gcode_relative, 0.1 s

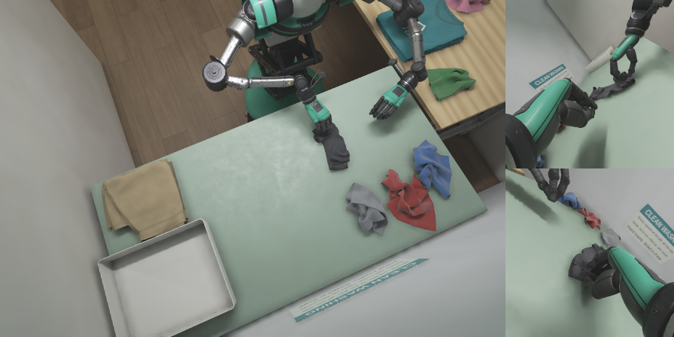R 552 -108 22, 28 8 -96, 92 26 29, 6, tips 17 43 119, 21 62 123, 4 65 123, -12 66 122, -27 67 110. L 608 87 77, 19 -53 -82, -28 78 -57, 0, tips 13 -43 122, 23 -51 126, 3 -51 125, -12 -50 122, -27 -53 109. Base. Camera 944 -578 1206, -27 10 -96, 40 92 -2

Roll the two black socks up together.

T1 G91 G1 X1.2 Y0.3 Z0.8 A-0.4 B1.0 C0.0 S0.0
T1 M100 (index) 0.3 -1.5 -0.1
T1 M100 (middle) 0.0 -0.9 -0.4
T1 M100 (little) 0.0 -1.4 0.0
